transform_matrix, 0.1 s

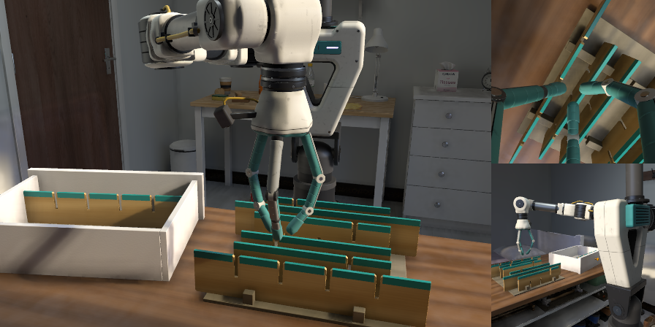R 669 13 121, -1 0 -100, -100 2 1, 19, tips 0 -16 199, 13 8 199, -14 8 199. Camera 1285 118 409, -93 -24 -29, -25 97 0
matrix: -0.018 -1.000 -0.008 0.669 -1.000 0.018 0.000 0.013 0.000 0.008 -1.000 0.121; gripper: 0.019; thumb: 0.000 -0.016 0.199; index: 0.013 0.008 0.199; middle: -0.014 0.008 0.199

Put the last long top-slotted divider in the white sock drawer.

matrix: -0.032 -0.999 0.000 0.685 -0.999 0.032 0.005 0.050 -0.005 0.000 -1.000 0.108; index: 0.013 0.009 0.199
